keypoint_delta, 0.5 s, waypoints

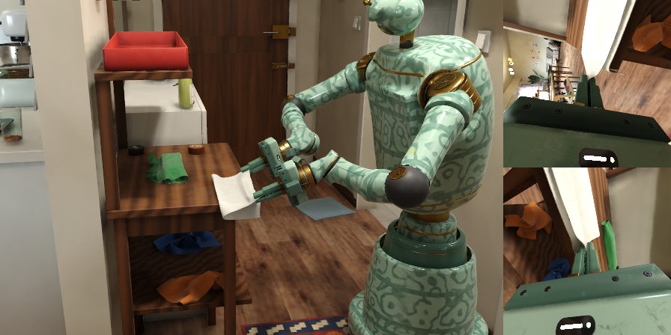R -18 519 1535, -89 38 -27, -37 -92 -7, 2. L 20 517 1314, -92 37 -9, 36 93 7, 2. Base. Camera 1324, 0 31 95, 100 0 0

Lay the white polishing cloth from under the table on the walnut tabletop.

R499504500499495499502504500 L499501500498497499501506500 B500500500
